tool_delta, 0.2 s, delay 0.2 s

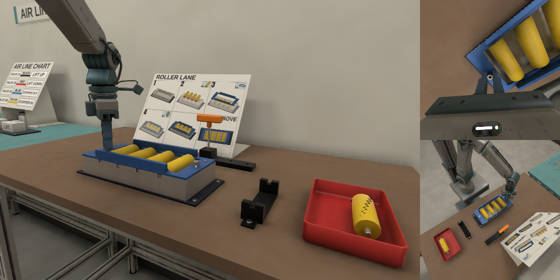R -273 170 638, 0 100 0, 52 0 -86, 12. Base. Camera 239, 1 24 97, 100 -2 0

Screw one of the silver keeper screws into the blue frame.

R499500500500500613488 B500500500
